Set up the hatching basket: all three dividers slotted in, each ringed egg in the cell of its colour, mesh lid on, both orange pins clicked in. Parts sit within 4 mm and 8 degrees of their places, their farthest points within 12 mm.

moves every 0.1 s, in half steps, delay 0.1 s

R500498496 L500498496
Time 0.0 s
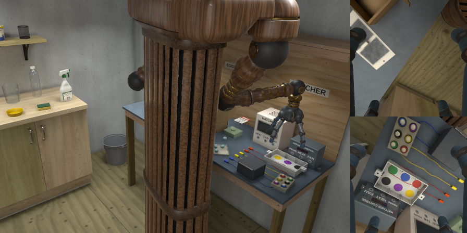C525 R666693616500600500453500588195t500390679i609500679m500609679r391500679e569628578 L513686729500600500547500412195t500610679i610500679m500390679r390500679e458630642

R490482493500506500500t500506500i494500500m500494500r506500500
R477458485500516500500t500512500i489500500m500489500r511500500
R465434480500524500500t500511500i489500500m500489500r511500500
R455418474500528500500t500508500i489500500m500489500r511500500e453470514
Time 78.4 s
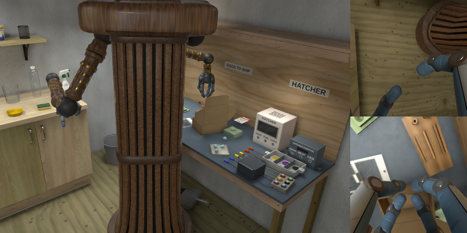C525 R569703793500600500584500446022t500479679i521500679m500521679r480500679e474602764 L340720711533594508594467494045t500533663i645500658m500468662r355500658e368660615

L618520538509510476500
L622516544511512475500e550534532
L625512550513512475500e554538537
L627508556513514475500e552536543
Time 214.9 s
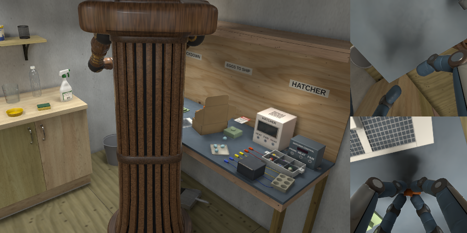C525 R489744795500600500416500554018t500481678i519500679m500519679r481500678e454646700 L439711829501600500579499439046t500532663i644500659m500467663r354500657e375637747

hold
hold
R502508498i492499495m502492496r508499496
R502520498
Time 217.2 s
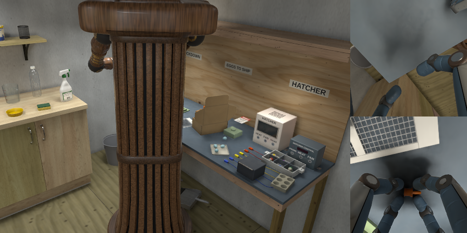C525 R489751795500600500416500554034t500473678i526499678m500527678r473499678e457649701 L439711829501600500579499439046t500532663i644500659m500467663r354500657e375637747

Rt500503499i494501498m500494498r506500498
Rt500506498i492500496m500491496r508500496
hold
Rt500503499i496500498r504500498
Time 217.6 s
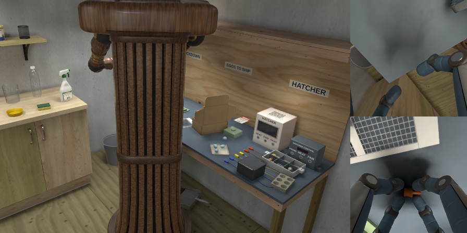C525 R489751795500600500416500554027t500475677i521500677m500522677r477500676e457649701 L439711829501600500579499439046t500532663i644500659m500467663r354500657e375637747

R502496498
R502494498t500496502i508500504m500508504r493500504
Ri510500505m500510505r492500505
Ri508500504m500508504
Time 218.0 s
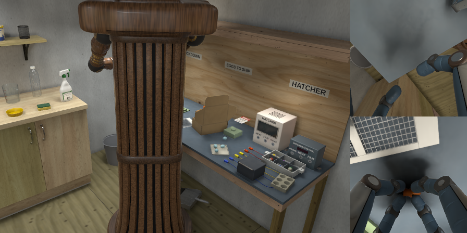C525 R489751795500600500416500555024t500477677i520500676m500521676r479500676e457648700 L439711829501600500579499439046t500532663i644500659m500467663r354500657e375637747

Rt500499501i502500501m500502501r499500501
R502498498m500499499
Ri499500499r501500499
hold
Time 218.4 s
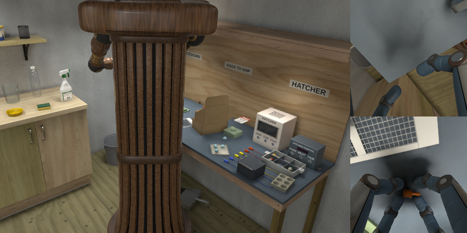C525 R489751795500600500416500554034t500474679i527500680m500527679r473500680e457648700 L439711829501600500579499439046t500532663i644500659m500467663r354500657e375637747

R502488498t500495500i504500499m500504500r496500499
R502470498i504500500e488488507
R506458494500508500500r496500500e480480505
R513456485500524500500t500499500
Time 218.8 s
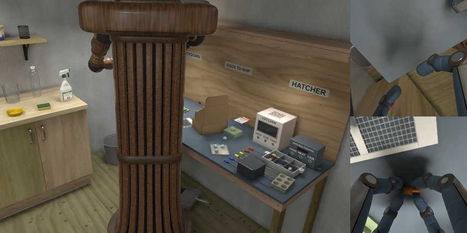C525 R489748795500600500416500554039t500470679i529500678m500529679r471500678e456647700 L439711829501600500579499439046t500532663i644500659m500467663r354500657e375637747

R525464477500538500500
R536478466500548500500
R544488460500554500500e480474507
R546494458498556500500
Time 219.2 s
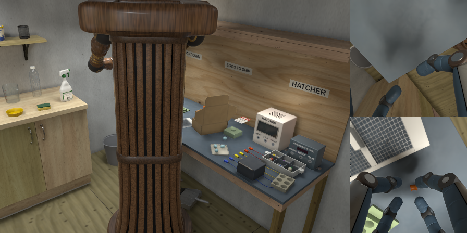C525 R494740790500600501433499574042t500469679i530500679m500531679r469500679e451642699 L439711829501600500579499439046t500532663i644500659m500467663r354500657e375637747

R546496458498554498500
R546498458498554498500
R546500458500554500500
R548500458500556500500e489474525
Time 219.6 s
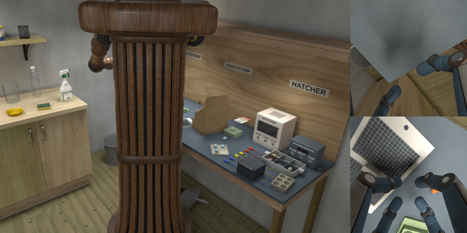C525 R503739782500600500469500595042t500469679i530500679m500531679r469500679e447637700 L439711829501600500579499439046t500532663i644500659m500467663r354500657e375637747

R546500458500556500500e490472531
R546502458498554500500e494476530
R542506460498550500500e498482530
R536512466500546498500e501484530
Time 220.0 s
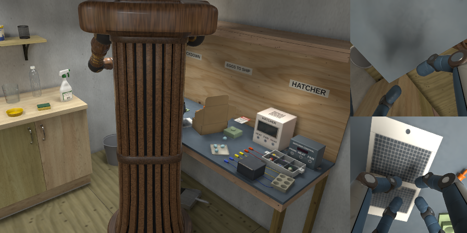C525 R513740773500600500511500599042t500469679i530500679m500531679r469500679e444632704 L439711829501600500579499439046t500532663i644500659m500467663r354500657e375637747

R525512477500534498500e503490524
hold
R504500496
hold
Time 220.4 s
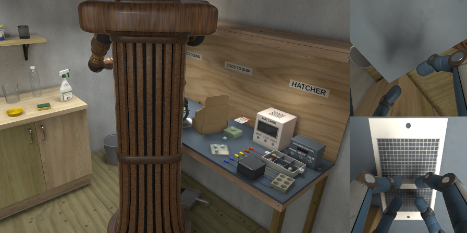C525 R519742768500600500535500594042t500469679i530500679m500531679r469500679e444629708 L439711829501600500579499439046t500532663i644500659m500467663r354500657e375637747

hold
R502514500
R502528500
R502530498
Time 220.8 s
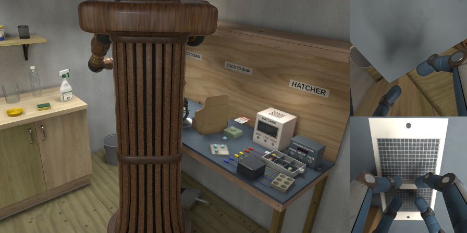C525 R519743768501600500535500594042t500469679i530500679m500531679r469500679e444630708 L439711829501600500579499439046t500532663i644500659m500467663r354500657e375637747

R502524498
R502514498
hold
hold
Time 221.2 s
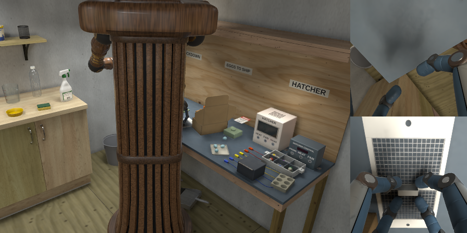C525 R519749768501600500534500594042t500469679i530500679m500531679r469500679e446632708 L439711829501600500579499439046t500532663i644500659m500467663r354500657e375637747

hold
Rt500505500i495500500m500495500r504500500
hold
Rt500505500i495500500m500495500r505500500
Rt500505500i495500500m500495500r505500500
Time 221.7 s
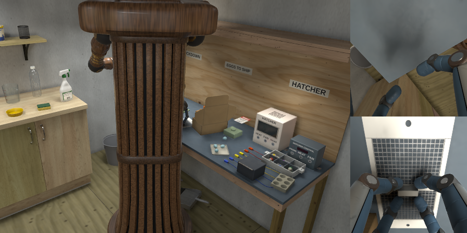C525 R519749768501600500534500594035t500473679i527500679m500528679r472500679e446633708 L439711829501600500579499439046t500532663i644500659m500467663r354500657e375637747

Rt500505500i495500500m500495500r505500500
Rt500505500i495500500m500495500r505500500
Rt500505500i494500500m500494500r505500500
Rt500500499i499500500m500499500r505500500
